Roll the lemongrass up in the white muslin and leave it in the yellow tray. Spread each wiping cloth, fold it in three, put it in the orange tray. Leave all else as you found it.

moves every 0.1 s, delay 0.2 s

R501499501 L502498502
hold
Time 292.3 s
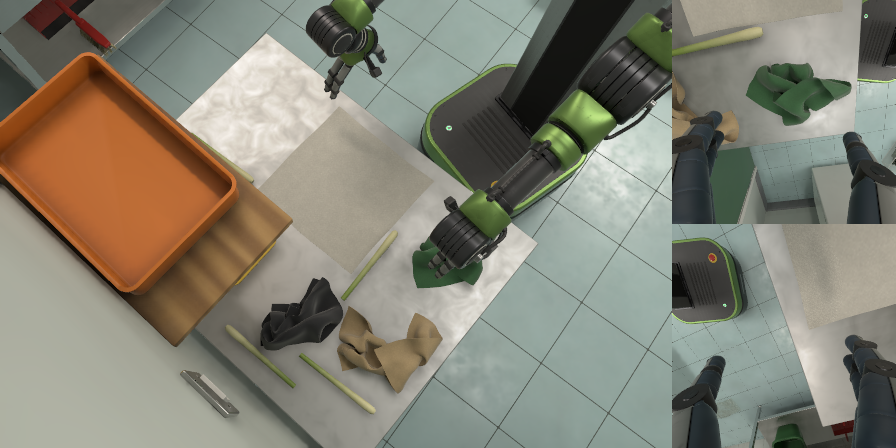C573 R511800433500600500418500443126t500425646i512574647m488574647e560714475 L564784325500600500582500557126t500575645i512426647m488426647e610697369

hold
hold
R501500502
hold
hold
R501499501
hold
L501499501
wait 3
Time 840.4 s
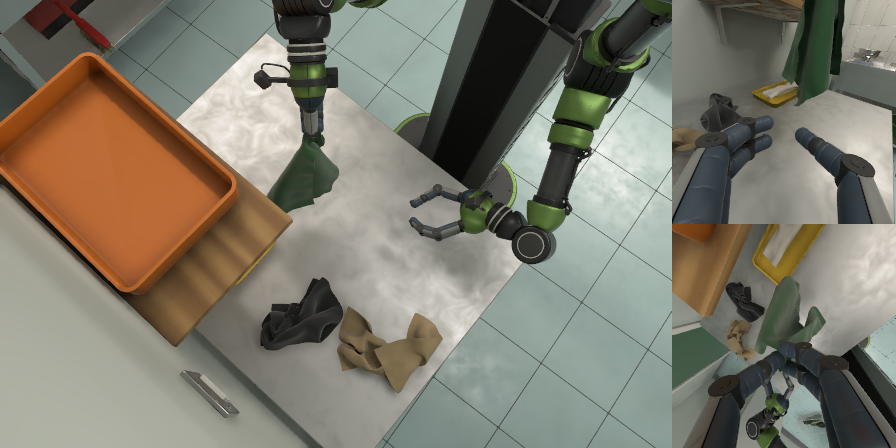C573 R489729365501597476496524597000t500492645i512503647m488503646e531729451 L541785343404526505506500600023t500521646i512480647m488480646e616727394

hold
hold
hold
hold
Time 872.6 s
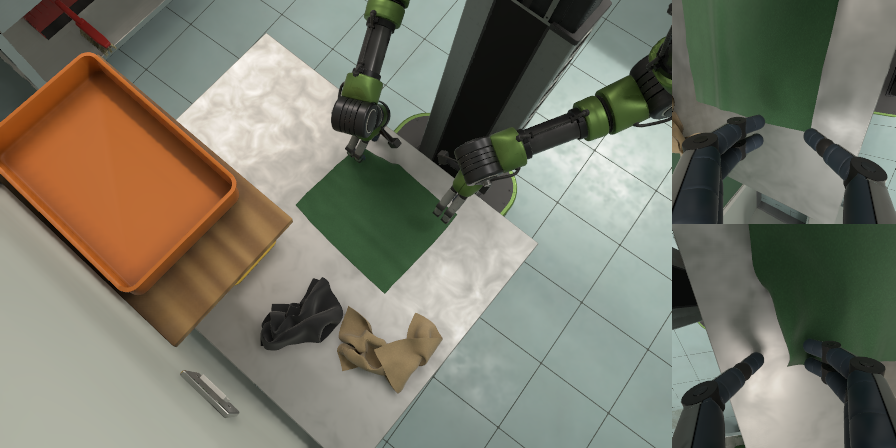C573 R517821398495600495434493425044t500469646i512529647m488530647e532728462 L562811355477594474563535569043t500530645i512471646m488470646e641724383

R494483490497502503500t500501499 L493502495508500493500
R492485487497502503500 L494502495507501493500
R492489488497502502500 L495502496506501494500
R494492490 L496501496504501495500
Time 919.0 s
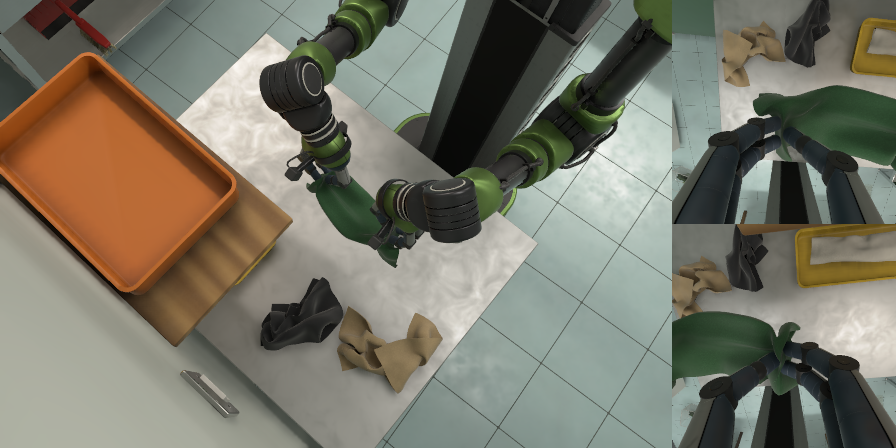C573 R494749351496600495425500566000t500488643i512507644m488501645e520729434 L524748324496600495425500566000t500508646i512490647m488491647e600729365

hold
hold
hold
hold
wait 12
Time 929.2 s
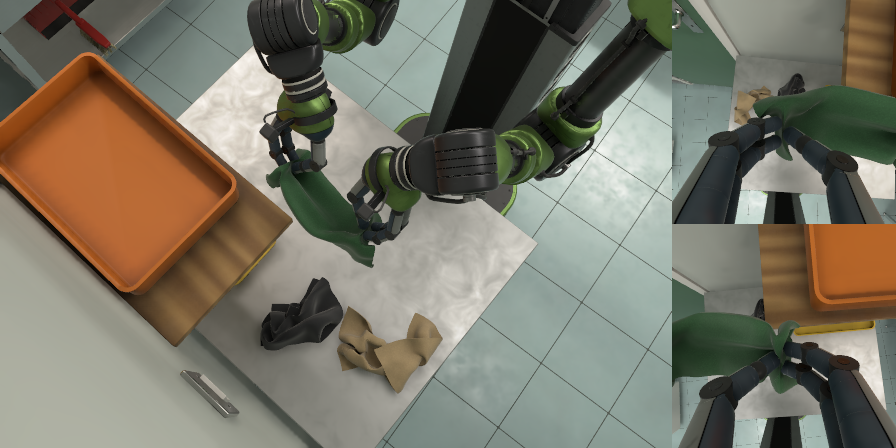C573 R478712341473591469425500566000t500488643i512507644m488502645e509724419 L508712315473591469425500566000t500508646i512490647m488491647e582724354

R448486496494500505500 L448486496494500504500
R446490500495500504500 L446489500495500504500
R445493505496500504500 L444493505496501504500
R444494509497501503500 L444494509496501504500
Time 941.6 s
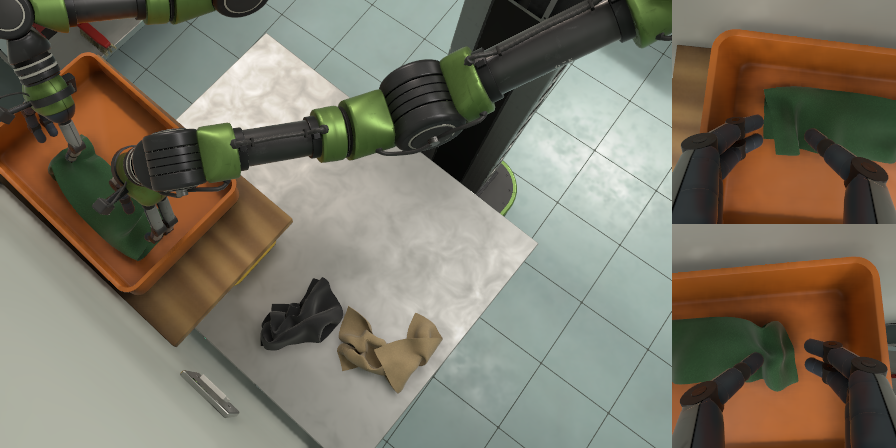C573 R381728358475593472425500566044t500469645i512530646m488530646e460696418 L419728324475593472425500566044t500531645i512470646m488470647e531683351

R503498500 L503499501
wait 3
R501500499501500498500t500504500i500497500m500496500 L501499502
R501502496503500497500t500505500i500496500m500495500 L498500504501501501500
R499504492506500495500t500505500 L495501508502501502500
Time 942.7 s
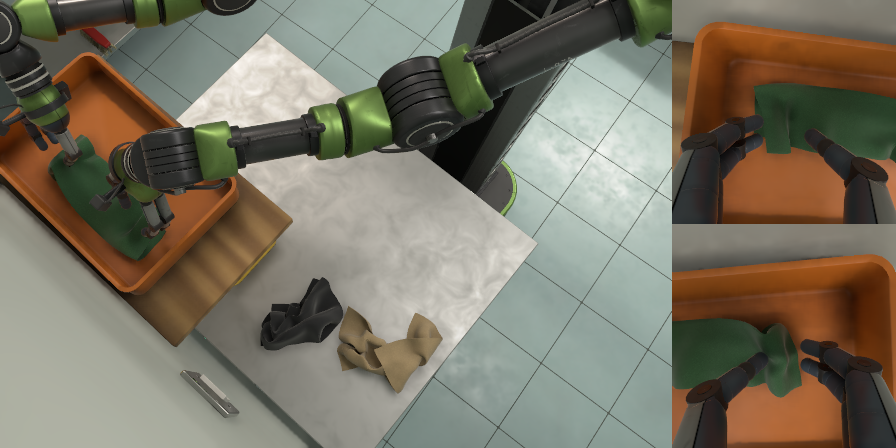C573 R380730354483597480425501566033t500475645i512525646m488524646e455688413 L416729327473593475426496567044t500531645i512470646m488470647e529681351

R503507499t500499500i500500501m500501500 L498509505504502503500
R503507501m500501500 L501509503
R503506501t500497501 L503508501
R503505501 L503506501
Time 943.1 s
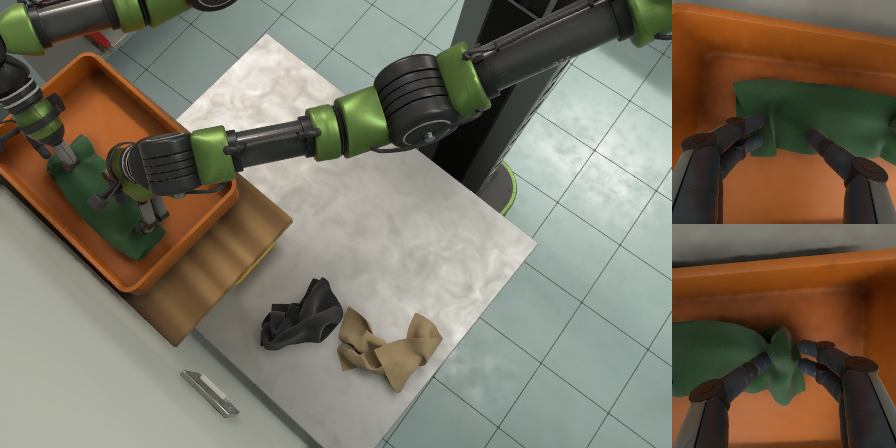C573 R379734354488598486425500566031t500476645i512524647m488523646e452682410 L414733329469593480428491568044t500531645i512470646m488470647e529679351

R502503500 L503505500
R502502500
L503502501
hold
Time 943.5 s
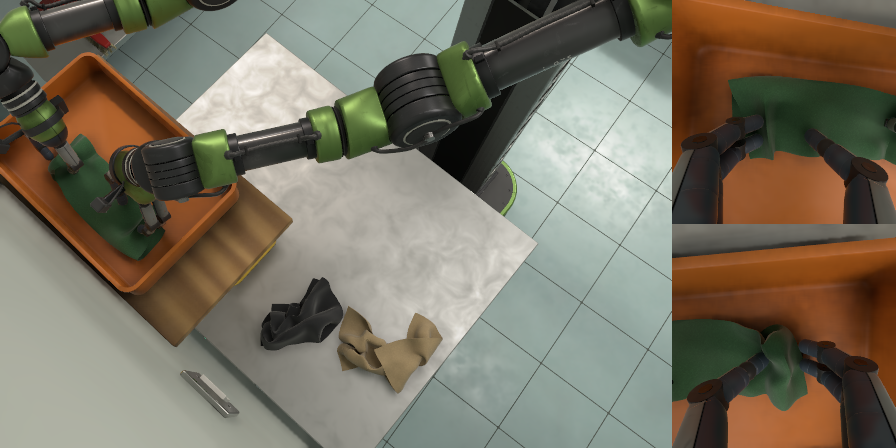C573 R379735354488598486425500566033t500475646i512525647m488524646e452682410 L414734329469593480428490568044t500531645i512470646m488470646e528679351

hold
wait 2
R502499501t500504500i500495500m500496500 L504501499m500500501
R501499501t500505500i500494500m500495500 L506501498
R500499502t500505500i500494500 L507501497
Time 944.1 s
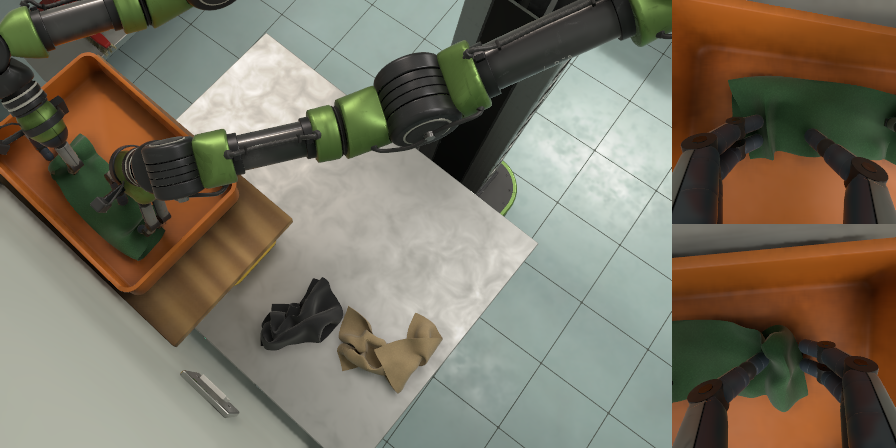C573 R379735354488598486425500566032t500475646i512524647m488524646e452682410 L414734329469593480428491568044t500531645i512470646m488470646e528679351

R500499502t500505500i500494500m500495500 L508501497m500498501
R501499502t500505500i500494500m500495500 L508501496
R501499502t500505500i500494500m500495500 L509501496m500496502
R501499502t500505500i500494500m500495500 L509501496m500495502
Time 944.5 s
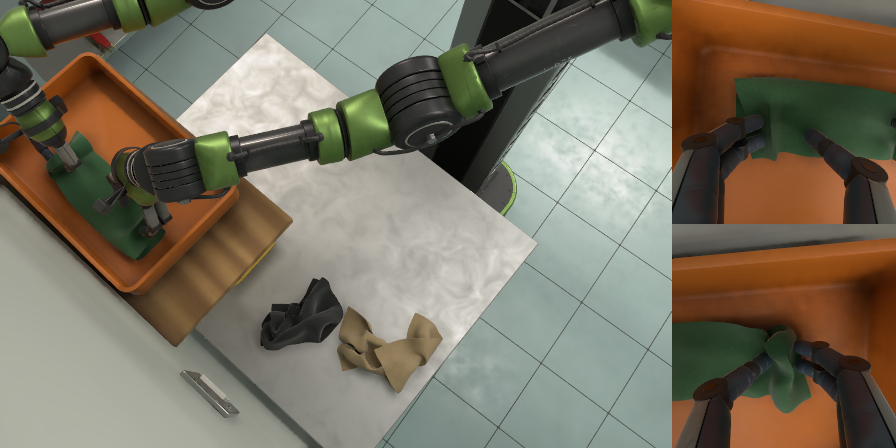C573 R379735354488598486425500566020t500481646i512517647m488518646e451681410 L415734328469593480428490568043t500531645i512470646m488473646e530681350

R500499502t500506500i500494500m500495500 L508501496m500494502
R500499502t500506500i500494500m500495500 L508502495m500494501
Rt500507499i500493499m500495500 L508502495m500493501
R501500502t500502499i500493499m500494500
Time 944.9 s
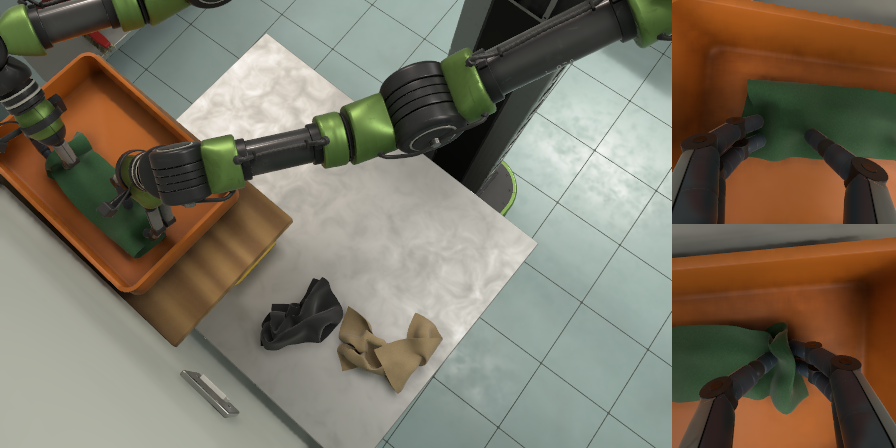C573 R378735355488598486425500566010t500485646i512511647m488513647e451680411 L417734327469593480428490569043t500531645i512470646m488473647e531683350

Ri500492499m500494500 Lm500492501
Ri500492499m500493500 Lm500491501
Ri500493499m500493499 Lm500491501
Rm500492499 Lm500491501
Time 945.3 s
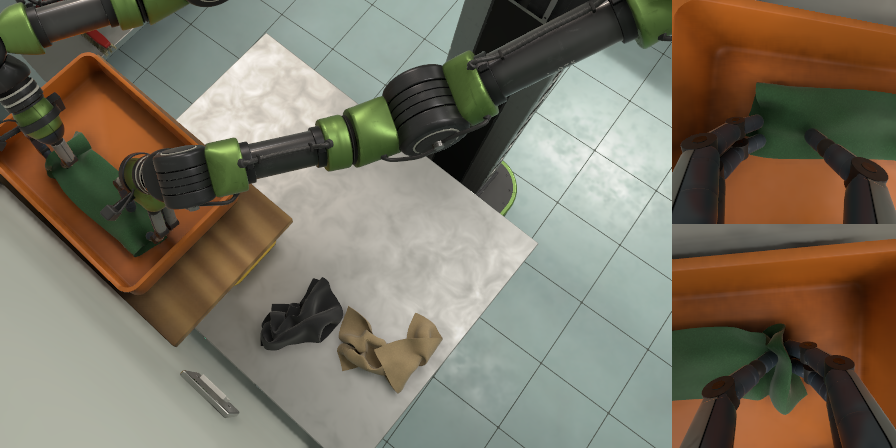C573 R378735355488598486425500566007t500484647i512507648m488509648e451680411 L418734326469593480428490568043t500531645i512470646m488473646e532684350

Rt500508497i500493497m500494498
Rt500518492i500486493m500488494 Lm500491501
Rt500527487i500479489m500482490
Rt500529485i500478487m500481489
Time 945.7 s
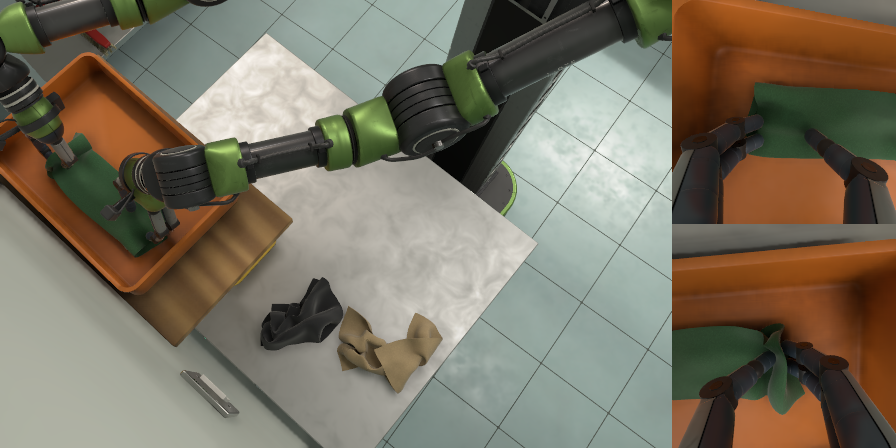C573 R378735355488598486425500566005t500483647i512504648m488505647e451680411 L418734326469593480428490568044t500531645i512470646m488470646e532684350

Lm500493502
Ri500479488
R502499501500501501500t500527486 L503501500
R502497500502501503500 L503499499
R502495500504501505500 L503496499
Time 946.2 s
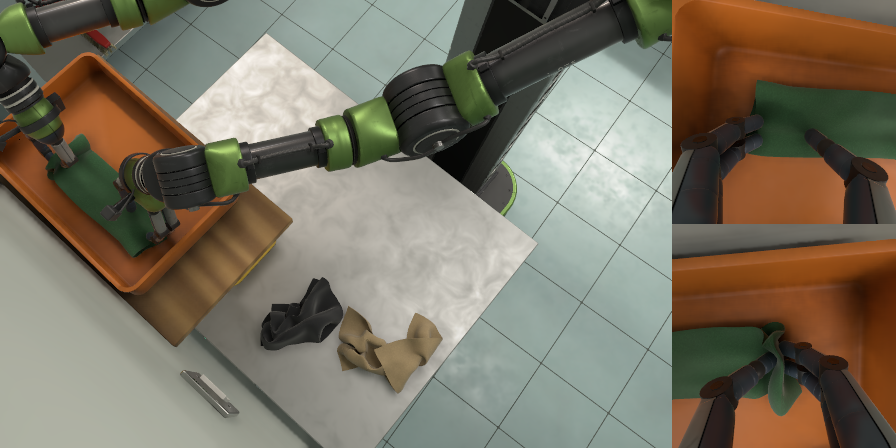C573 R378735355488598486425500566001t500485646i512503647m488503646e451680411 L418734326469593480428490568045t500531645i512470646m488469647e532684350

R502491500506502507500 L503493499
R502488501508503510500 L503489500m500496500
R503486501510503512500 L504484501499500501500m500504499
R503486501512503513500 L505481502498500501500m500506499
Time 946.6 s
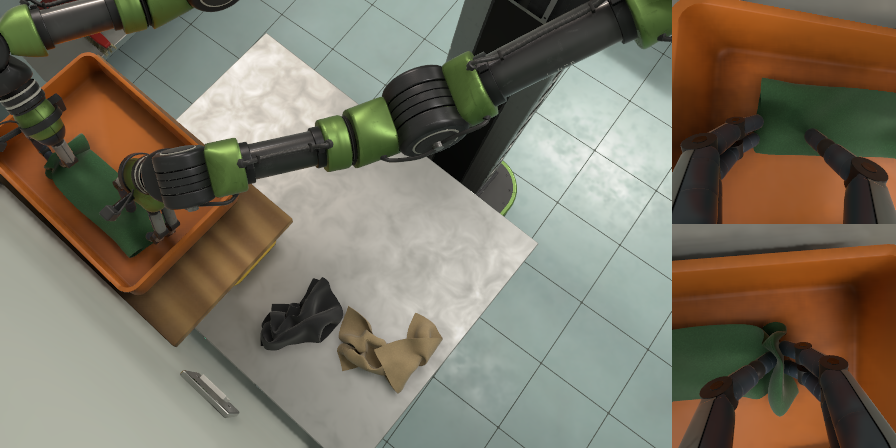C573 R377734355482598491426493567001t500485646i512503647m488503646e454684410 L418733325469593480428490568047t500531645i512470646m488464648e532684349

R503486501513503513500 L507479504497499501500
R501486501513504514500 L508478504497499500500m500503499
R501487501513504514500 L508477505497499500500
R500488501513503513500 L508478504497499500500
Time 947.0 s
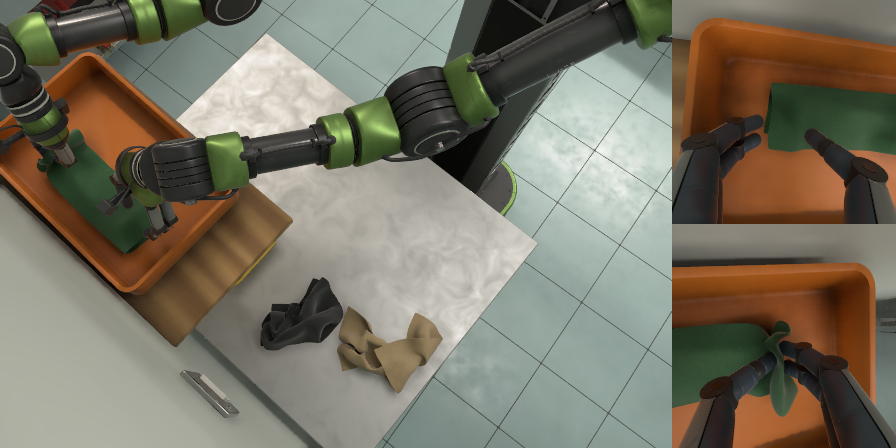C573 R377729356467594505431472567001t500485645i512503647m488503646e459688406 L419727326468592478427491568045t500531645i512470646m488469647e533687351

R500490501510503511500 L507483504
R501493501507502508500 L506488503498500500500
hold
hold
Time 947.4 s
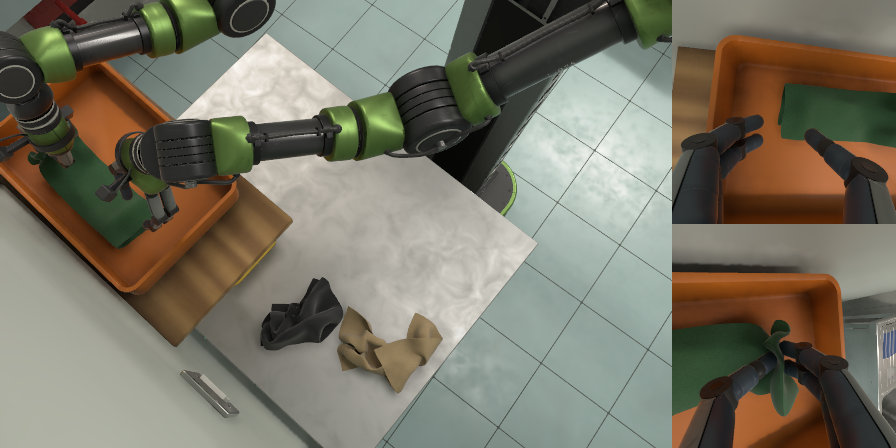C573 R376726356455587519439454565001t500485645i512503647m488503646e462690403 L421720327468591475427493568044t500531645i512470646m488470646e534689352

R502498500
hold
R502498500
L502499500t500498500i500502500m500502500
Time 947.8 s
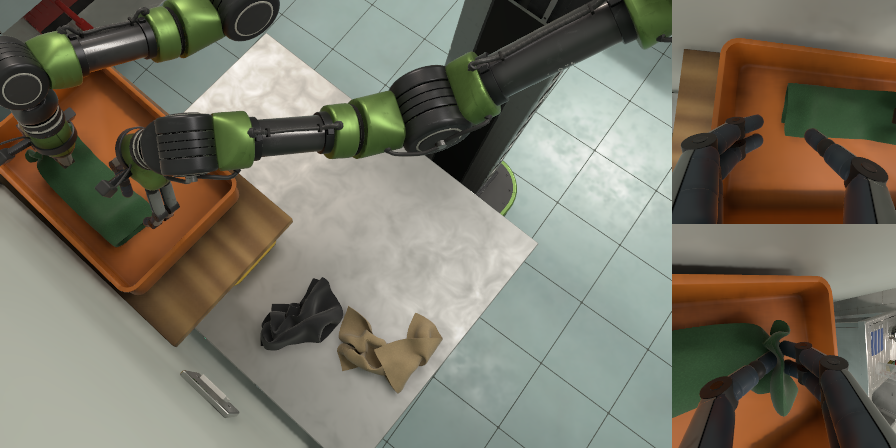C573 R376725356453585521441451564001t500485645i512503647m488503646e463690403 L421719328468591474427494568044t500531645i512470646m488470646e534689352

L500501500500500501500t500489500i500511500m500511500
L496503501t500488500i500512500m500512500
L491507502t500489500i500512500m500511500
L487511503501501501500t500495498i500504499m500504499
L485514503501501502500t500499500i500501500m500501500
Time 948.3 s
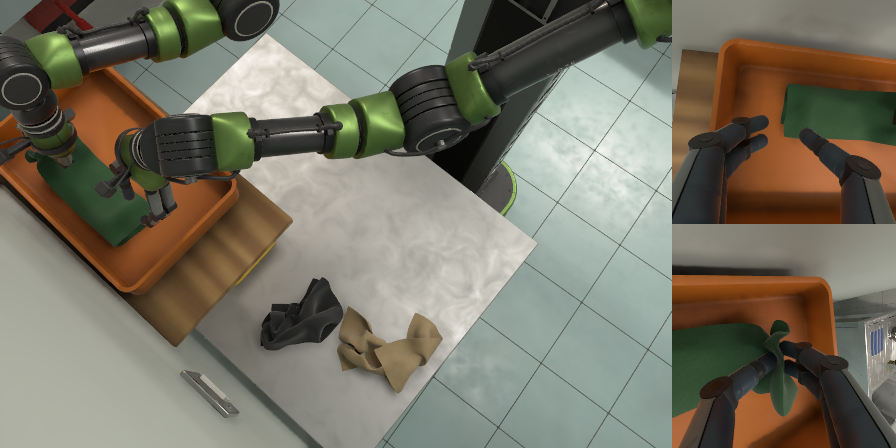C573 R376725356453585521441451564001t500485645i512503647m488503646e463690403 L420720328468591474427494568025t500521645i512479647m488479647e533687352

L484515503501501503500t500495499i500504499m500504499
L486516503t500487496i500510497m500510497
L487516503501501503500t500500501i500501501m500500501
L492516502i500498501m500498501
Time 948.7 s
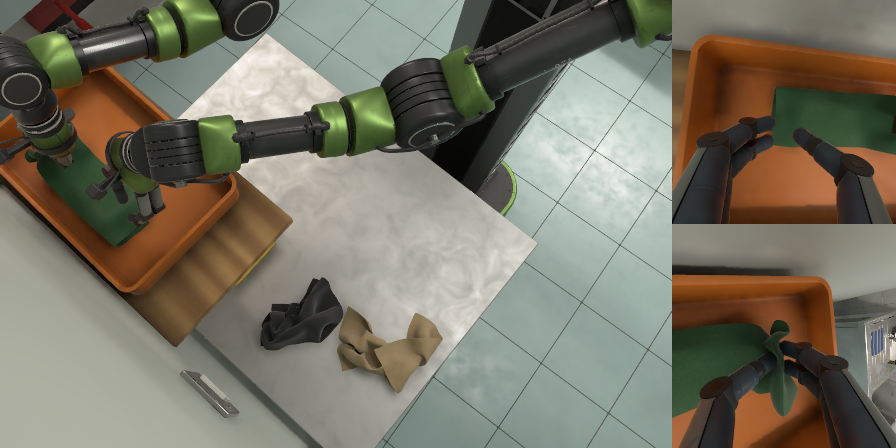C573 R376725356453585521441451564001t500485645i512503647m488503646e463690403 L414726329466591475428492569015t500516645i512484646m488484646e530682352

L497515501
L500513501500500502500
L502511501
L503509501
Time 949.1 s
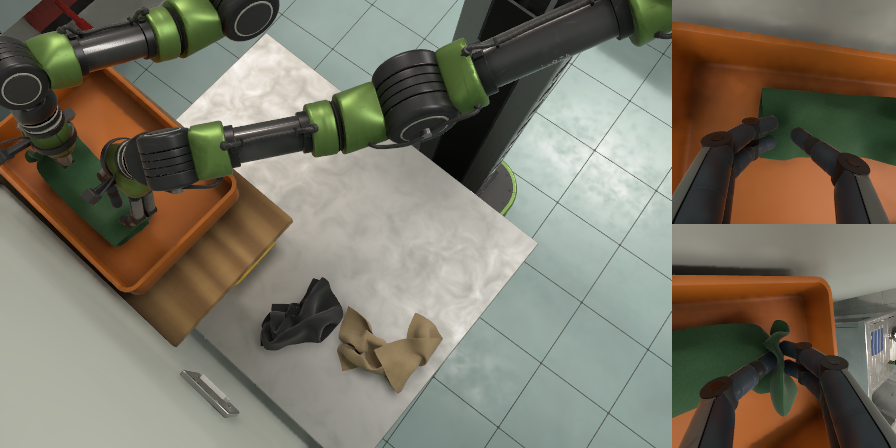C573 R376725356453585521441451564001t500485645i512503647m488503646e463690403 L410731329464590476428490569016t500517646i512484646m488484646e527678352

L503506500
hold
hold
L504501501m500499501
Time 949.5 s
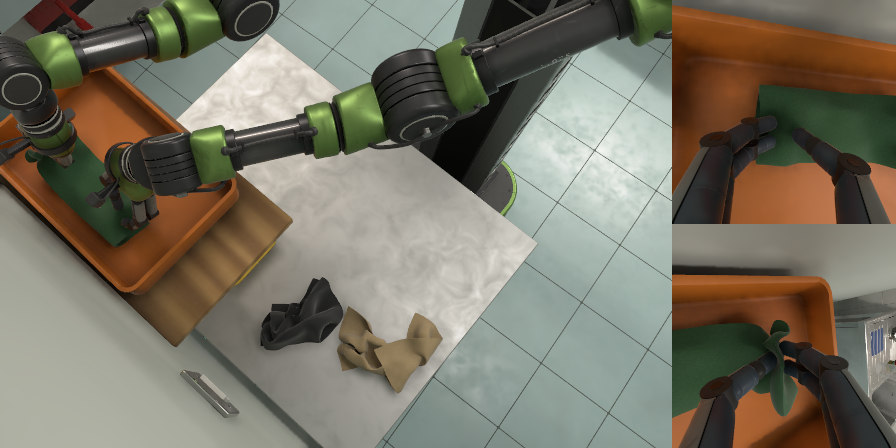C573 R376725356453585521441451564001t500485645i512503647m488503646e463690403 L410734329463590476428489569016t500517646i512484646m488484646e527677352

hold
hold
Lm500498502
R502500500
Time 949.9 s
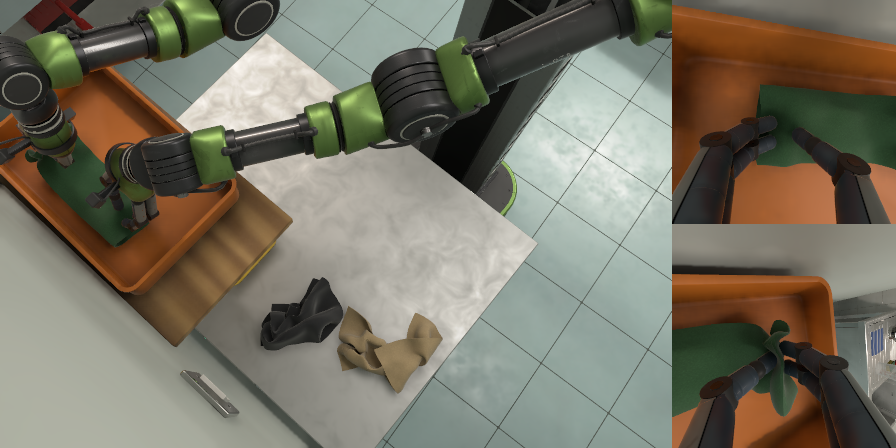C573 R376725356453585521441451564001t500485645i512503647m488503646e463690403 L410734329463590476428489569016t500517646i512484646m488485646e527677352

R502501500 L505501500
R502504500 L507501498
R502506500500500499500 L509501496
R503507499 L510501495m500496501
R504507499499499499500 L511501494m500495502
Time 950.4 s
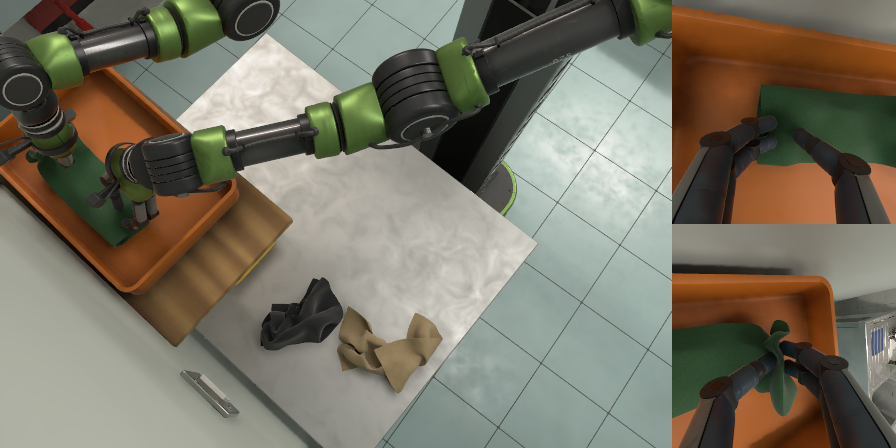C573 R376726356453585521441451564001t500485645i512503647m488503646e463690403 L410734329463590476429489569015t500517646i512484646m488486646e528679352

R505507498 L511501494m500494502
R505507498498500499500 L511501494
R505507498498500499500 L510501494m500493502
R505507498498500498500 L510501494
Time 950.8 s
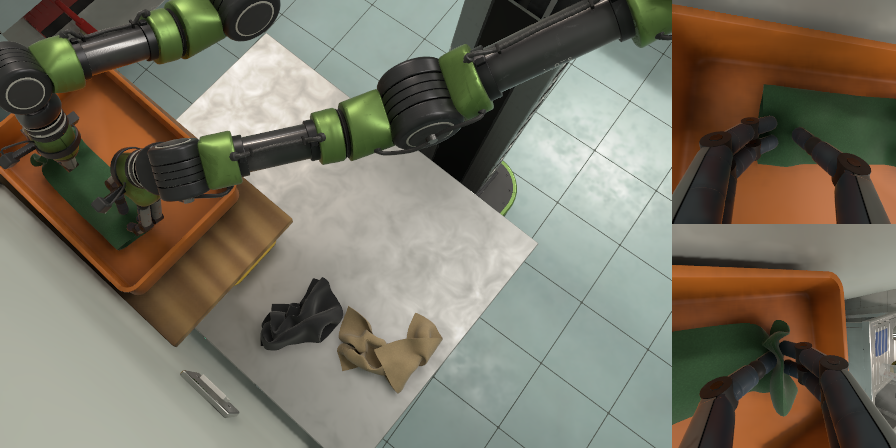C573 R377729356454586520440453564001t500485645i512503647m488503646e463691403 L413734327463590476429489569015t500517646i512484646m488486646e531683351

R505507497 L510501494m500493502
R505507497499499498500 L511501494
R506506496 L510501494
R505504497499499499500 L509501495m500493502
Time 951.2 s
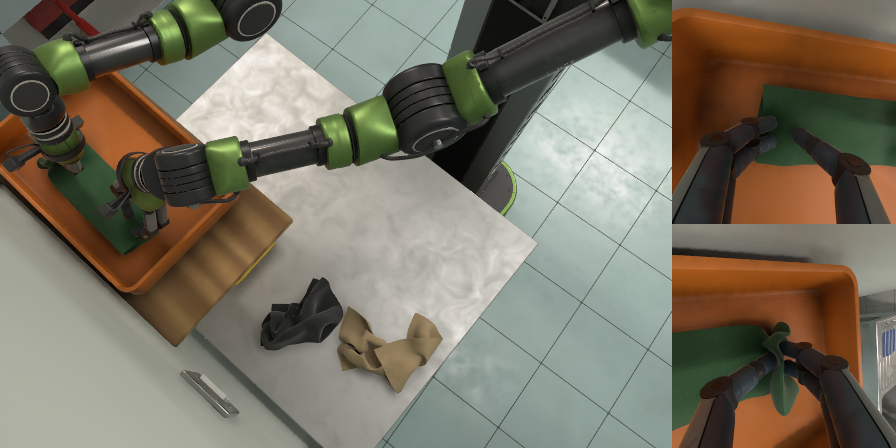C573 R378732355456588518439455565001t500485645i512503647m488503646e463692403 L415734325463590476429489569016t500517646i512484646m488485646e533686350

R505502498 L507501497
R503501499499500500500
hold
hold
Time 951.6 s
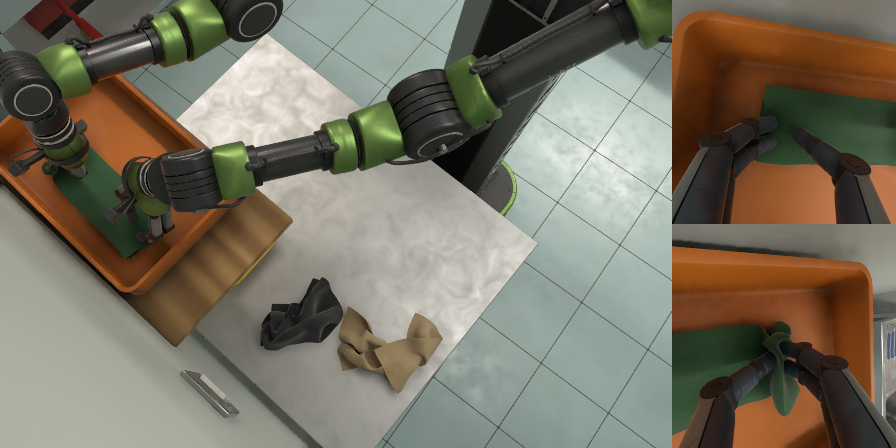C573 R379734354456588517437457565001t500485645i512503647m488503646e464692403 L417734323463590476429489569016t500517646i512484646m488484647e534687350

R501499502498500498500
R499498503496499495500t500520490i500487492m500489493
R498497504495499494500t500502497i500507498m500508499
R497497504495499494500t500486500i500524499m500519500
